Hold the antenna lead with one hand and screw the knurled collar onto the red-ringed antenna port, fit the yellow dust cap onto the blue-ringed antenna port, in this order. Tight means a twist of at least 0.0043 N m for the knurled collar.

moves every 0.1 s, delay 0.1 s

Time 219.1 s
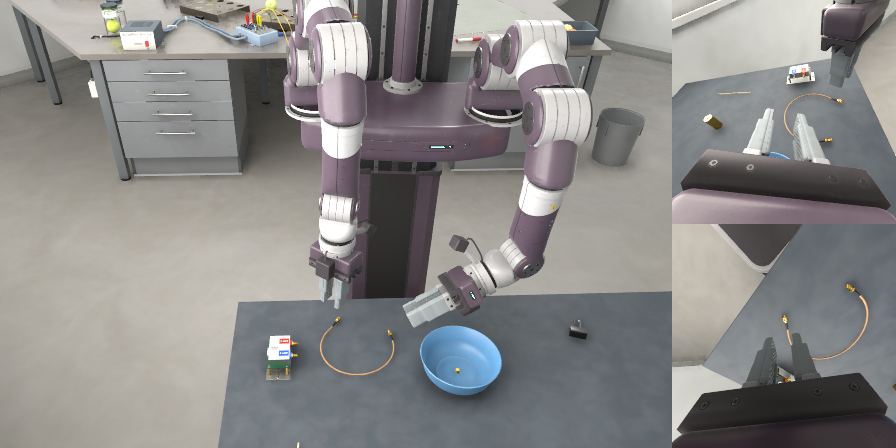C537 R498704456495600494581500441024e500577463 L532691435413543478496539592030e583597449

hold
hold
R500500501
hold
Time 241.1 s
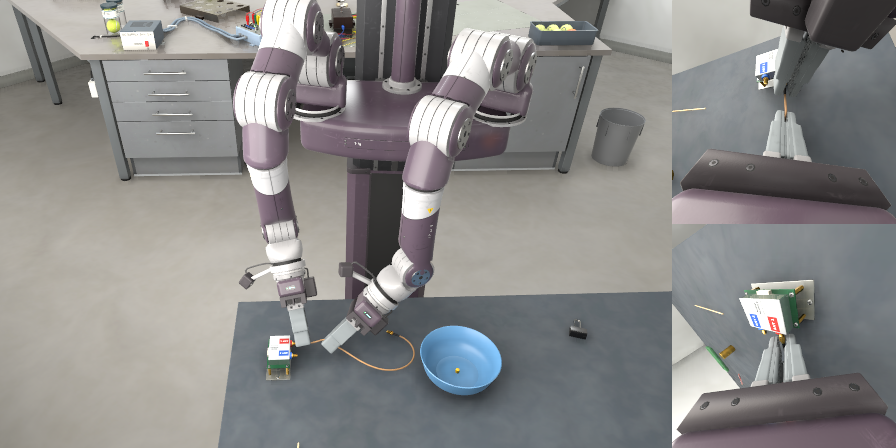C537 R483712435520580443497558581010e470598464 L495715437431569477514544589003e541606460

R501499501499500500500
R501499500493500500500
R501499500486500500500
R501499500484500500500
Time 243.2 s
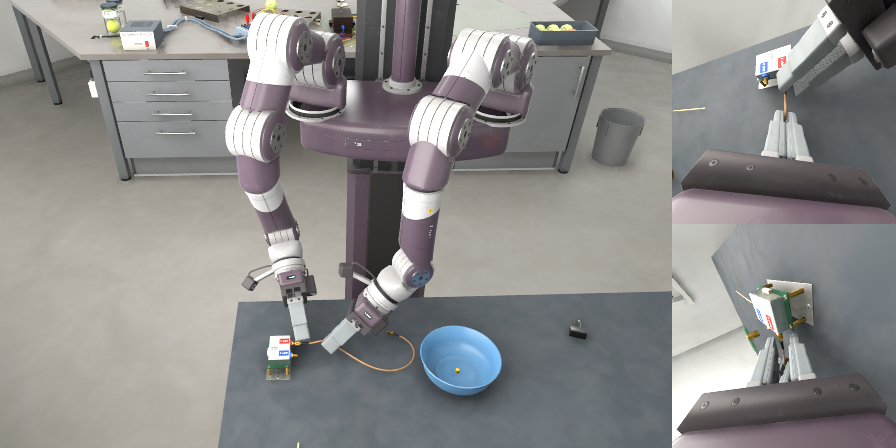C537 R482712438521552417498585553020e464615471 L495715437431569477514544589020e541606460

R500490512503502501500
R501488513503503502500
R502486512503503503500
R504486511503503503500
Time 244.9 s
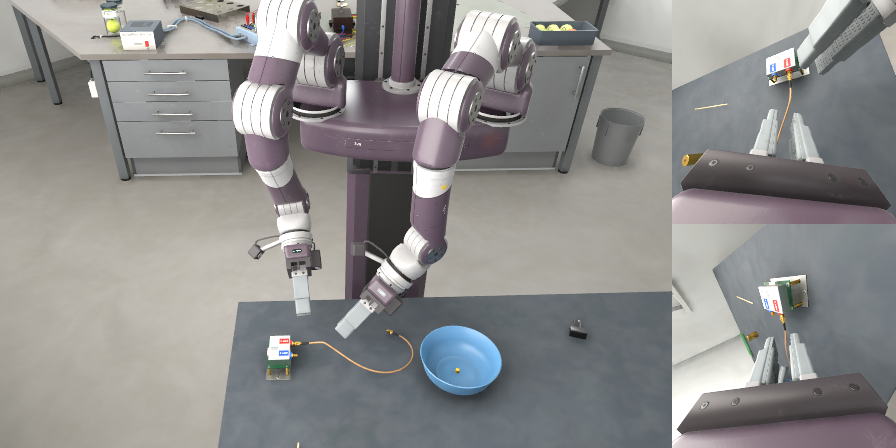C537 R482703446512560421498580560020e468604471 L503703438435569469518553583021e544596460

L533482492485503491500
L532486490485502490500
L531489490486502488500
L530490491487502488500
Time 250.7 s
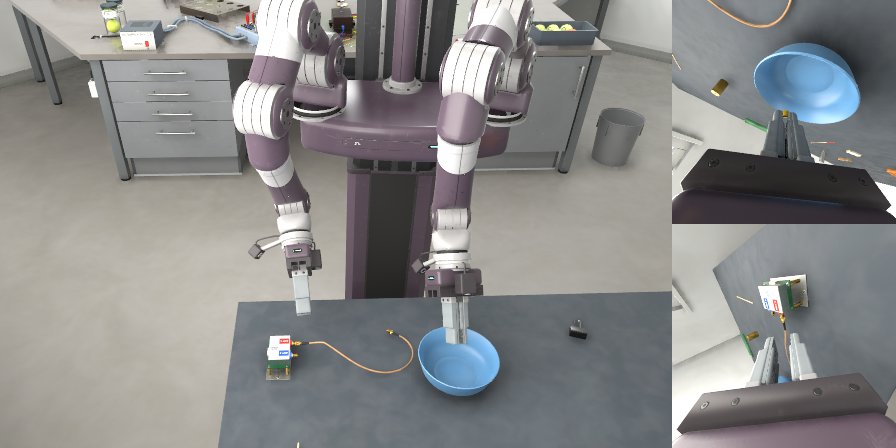C537 R483703446512560421498580560020e468604471 L554697424503575434592523531007e551584462

L478491503500496519500
L478493504501496518500
L477495504502497518500
L476497505503497519500
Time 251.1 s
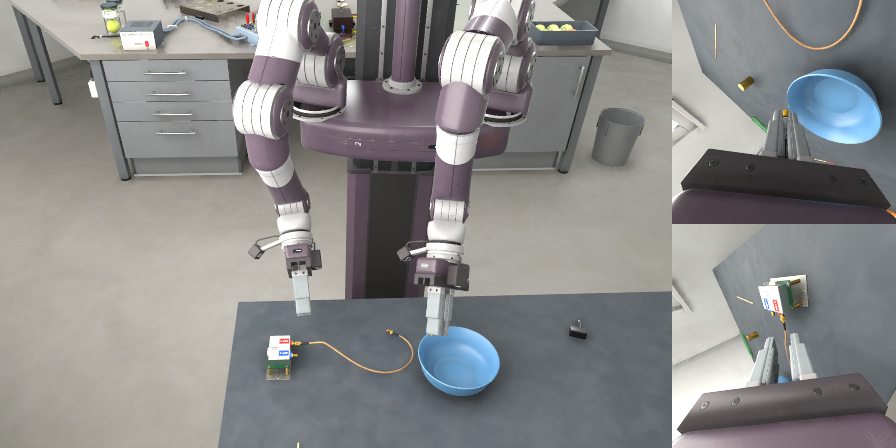C537 R483703446512560421498580560020e468604471 L543692424486572432578551537007e551581465

L476499505505497519500
L475501504506497518500
L475502504506497517500
L474503505507497517500
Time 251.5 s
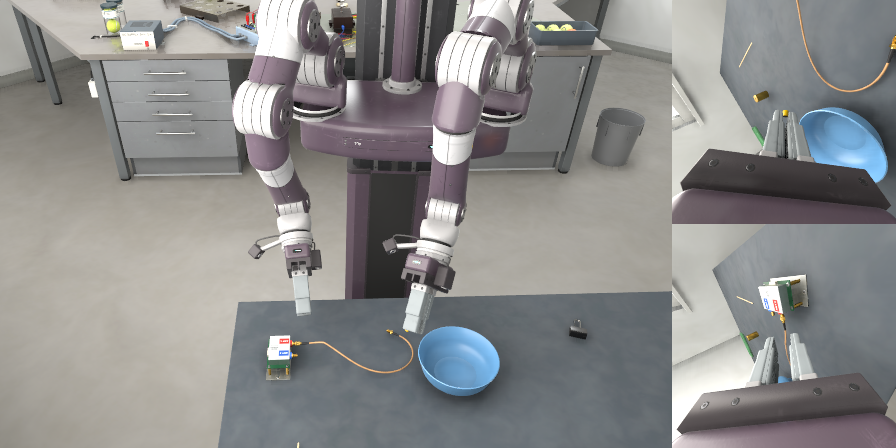C537 R483703446512560421498580560020e468604471 L533692425472570434561566544007e550582465

L473505505508498517500
L473506504509498517500
L473507505510498516500
L473508506511498515500
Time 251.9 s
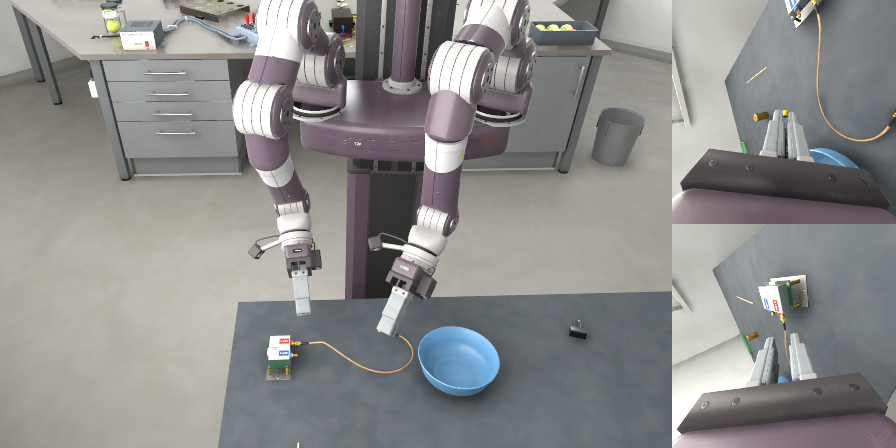C537 R483703446512560421498580560020e468604471 L519694427456567440537575555007e548586465

L472508505512498515500
L472509505512498514500
L472510505513499514500
L473510505514499513500
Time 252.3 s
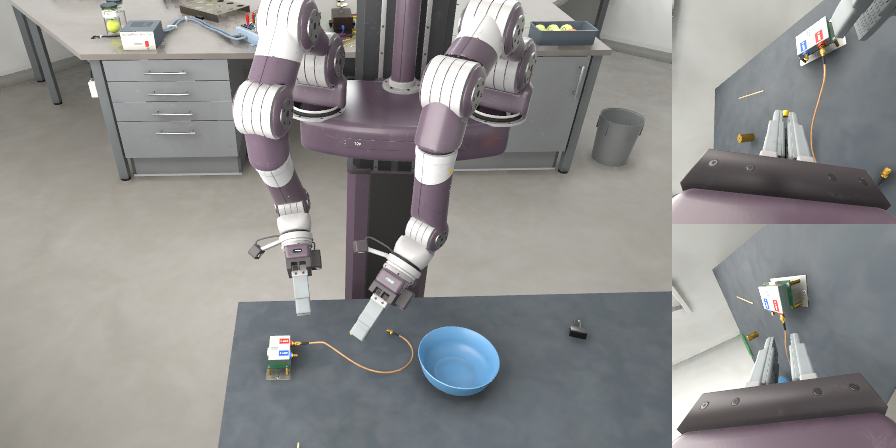C537 R483703446512560421498580560020e468604471 L508698428444565448520572567007e545592464

L473512505514499512500
L474515505514499512500
L476520504515499511500
L478524504516499509500
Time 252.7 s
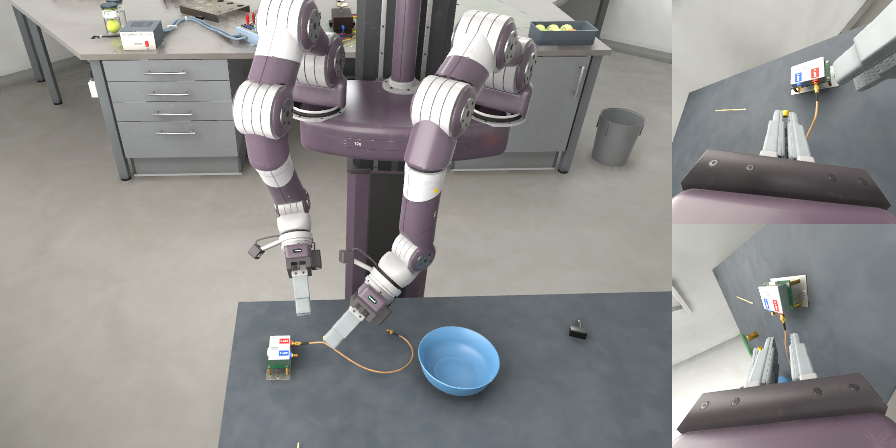C537 R482703446512560421498580560020e468604471 L494704429432561461504557582007e542601463

L483523503513499507500
L489518502509500505500
L496510502505500503500
L500503501
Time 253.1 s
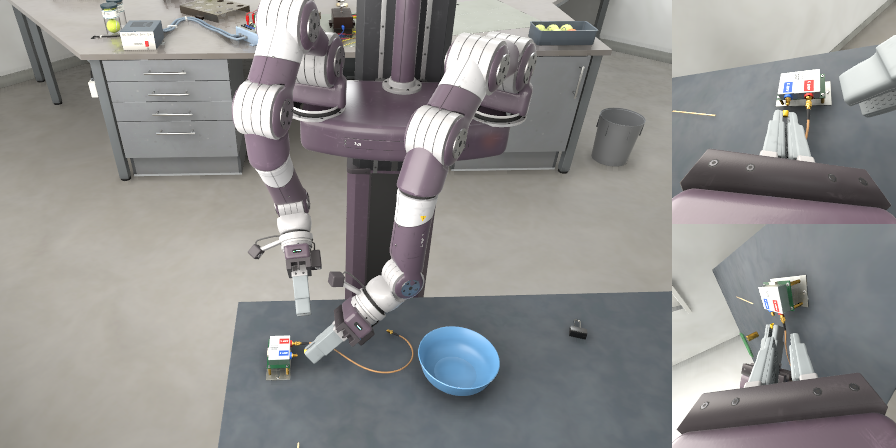C537 R482703446512560421498580560020e468604471 L486714430425560472497540592007e541613462

hold
hold
hold
hold
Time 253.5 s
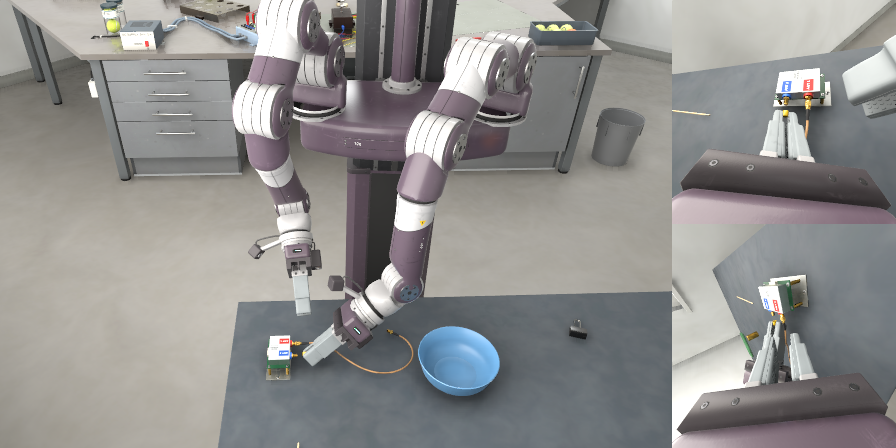C537 R483703446512560421498580560020e468604471 L486715430424559472497539592007e541614462

hold
hold
hold
hold
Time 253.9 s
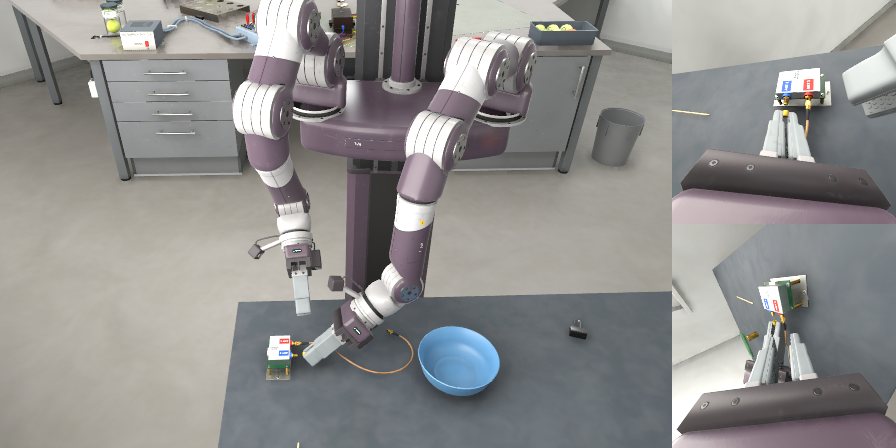C537 R482703446512560421498580560020e468604471 L486715430424559472497539592007e541614462

L499500500
L497501499
L497500500
L497499501
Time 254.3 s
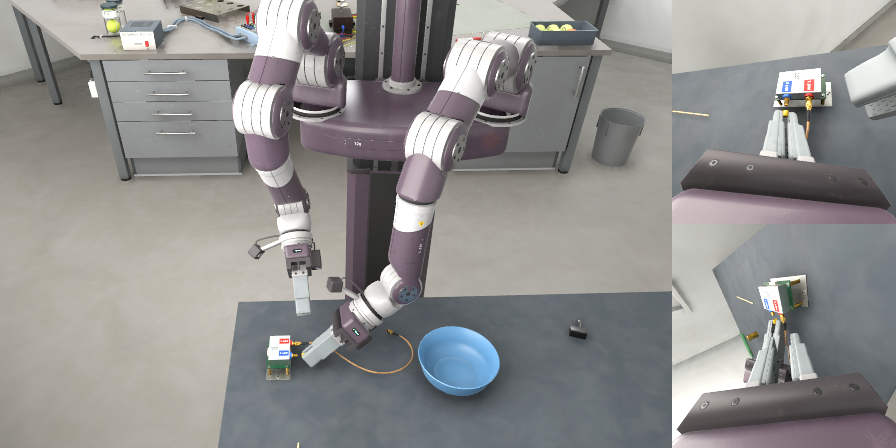C537 R482703446512560421498580560020e468604471 L485716429424559472497539592007e540615462

hold
hold
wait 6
L500498500
L499498500
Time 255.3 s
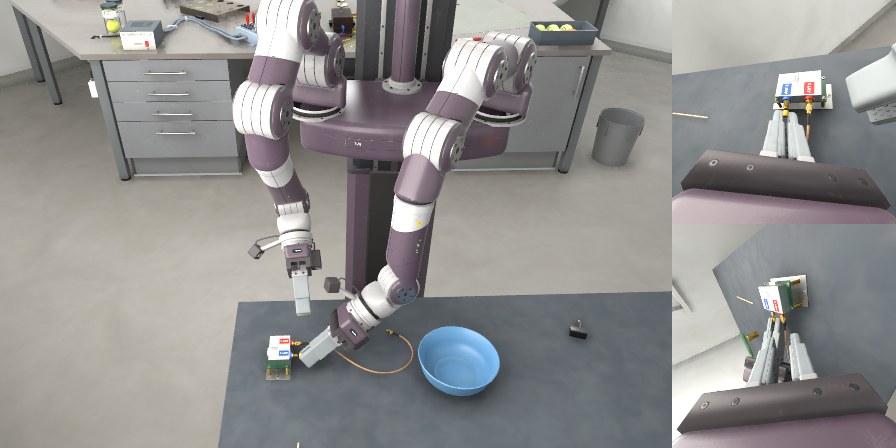C537 R482703446512560421498580560020e468604471 L484716429424559472497539592007e540615462

L498498500
L498499501
L499499501
L498499500
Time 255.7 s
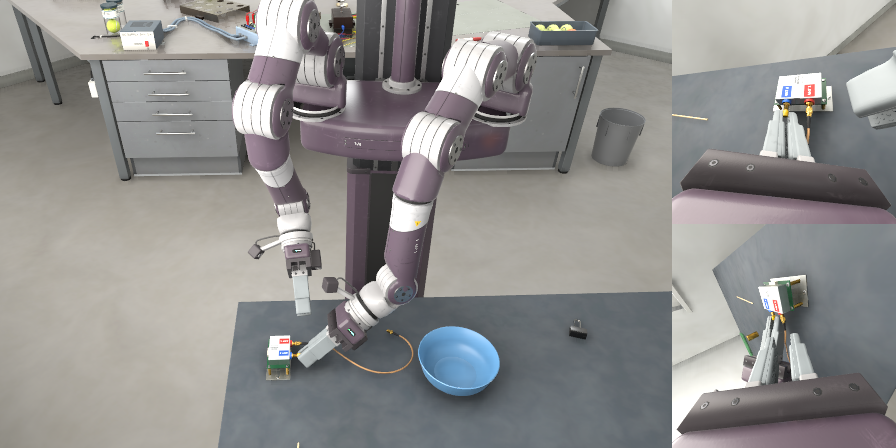C537 R482703446512560421498580560020e468604471 L483715429424559472497539592007e539615462

hold
hold
hold
L499500500500501504500
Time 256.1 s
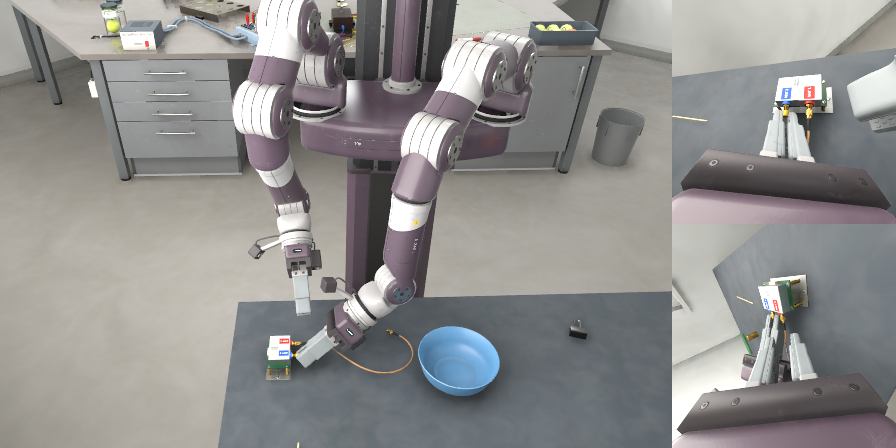C537 R483703446512560421498580560020e468604471 L482715429424559472497539592007e539615462

L499500500500502506500
L499500500500502504500
L499500500500500500500
L499498500500497494500
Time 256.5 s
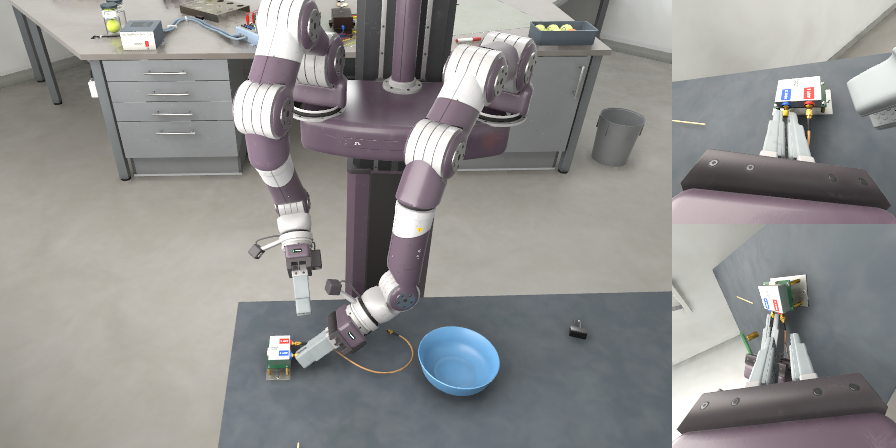C537 R483703446512560421498580560020e468604471 L482716429420555474497539592007e541618462

L499497501500495489500
L499497501499497492500
L498498501499499498500
L497499500500502506500
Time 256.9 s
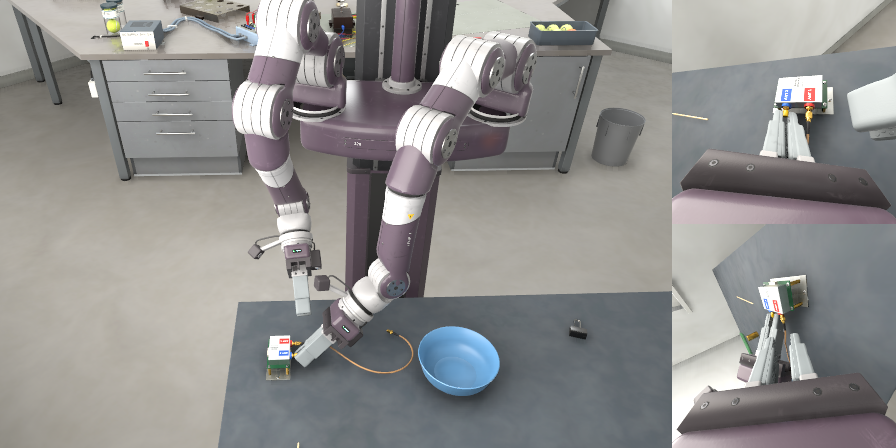C537 R482703446512560421498580560020e468604471 L482715429429564471497539592007e537613464

L496500500500504509500
hold
L498499500500499499500
hold
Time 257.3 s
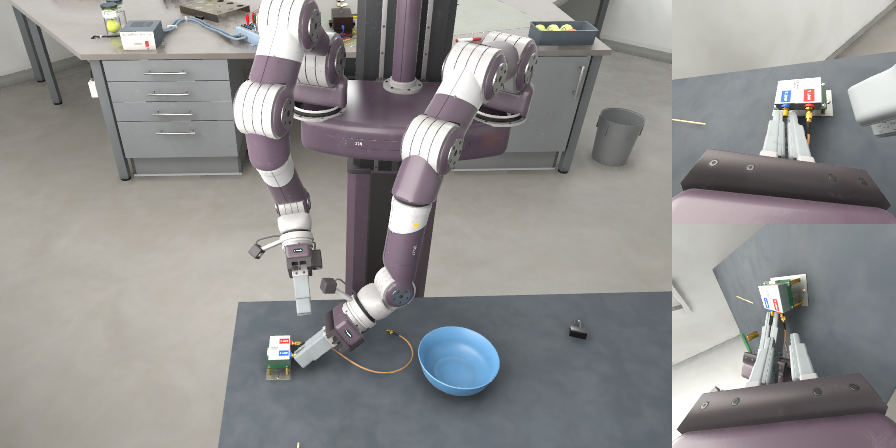C537 R483703446512560421498580560020e468604471 L481716429423558473497539592007e539617463

hold
hold
L499499501
L500499501499500500510
L500499501499500500509
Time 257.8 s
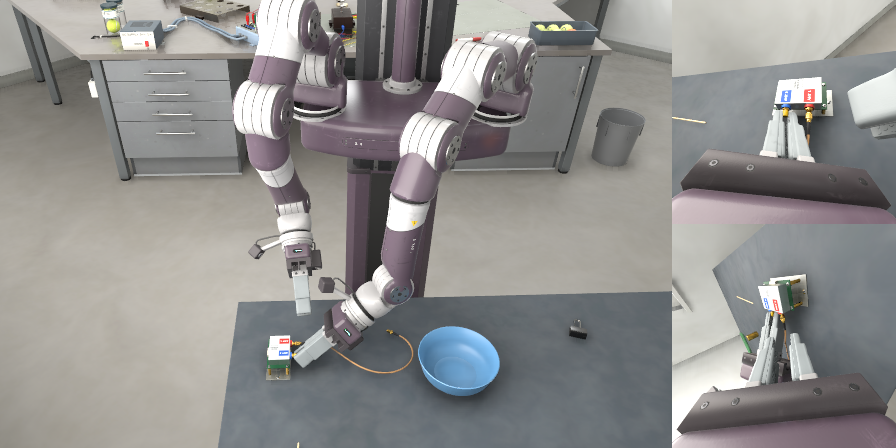C537 R483703446512560421498580560020e468604471 L481715429424559472496539592010e538615463

R500498501 L502498501
R499496501 L507493503
R497492501 L512487504
R493488500 L517480503
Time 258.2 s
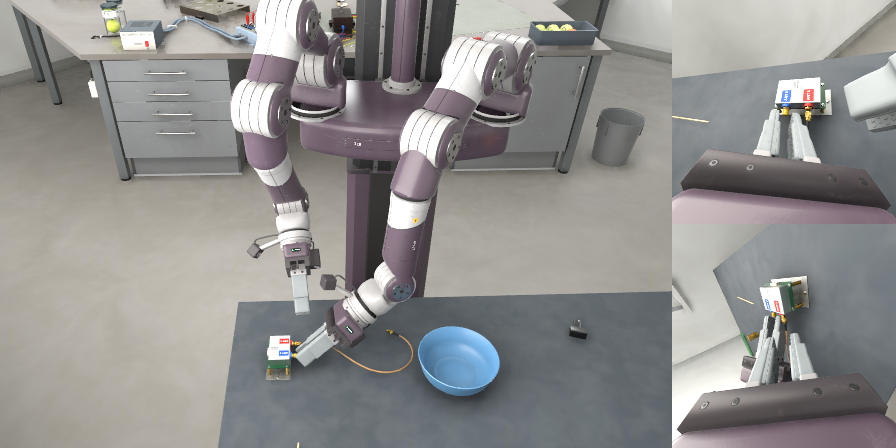C537 R482703446512560421498580560020e467604471 L482714429424559472497539592016e539614463

R491486500 L521474501
R490484500 L523471500
R490485500 L522472498
R492488501 L518477498
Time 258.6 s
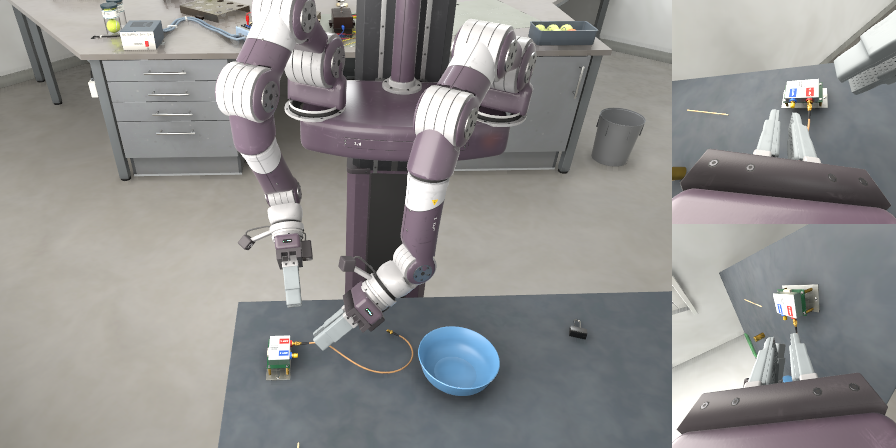C537 R477696446512560421498580560020e462597473 L492702430425559471496539592016e543602460

R495491501 L513484499
R498495500 L507491499
hold
hold
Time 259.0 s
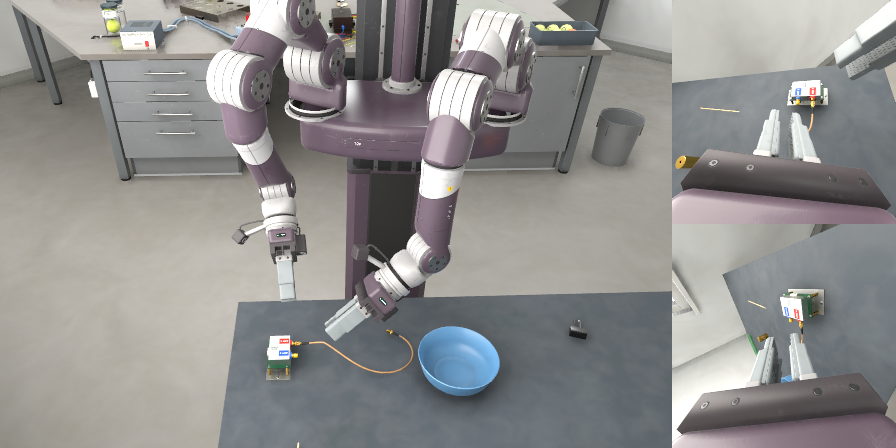C537 R475693446512560421498580560020e458593475 L496697430424559472496539592016e547595459

R501499501
hold
hold
hold
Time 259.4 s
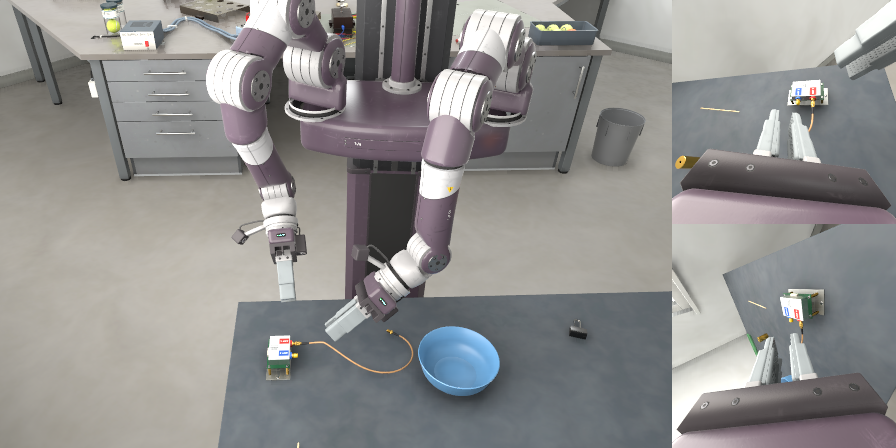C537 R475693446512560421498580560020e458593475 L496697429424559472496539592016e548595459

L501499501
hold
hold
hold
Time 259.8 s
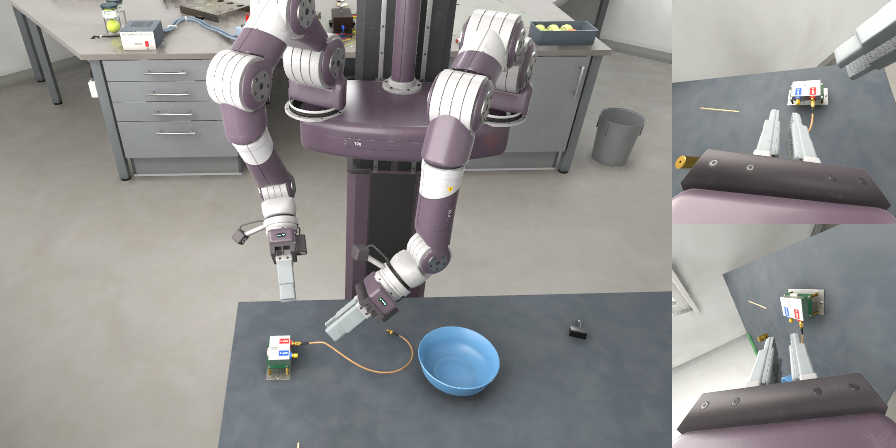C537 R475693446512560421498580560020e458593475 L496697429424559472496539592016e548595459

done
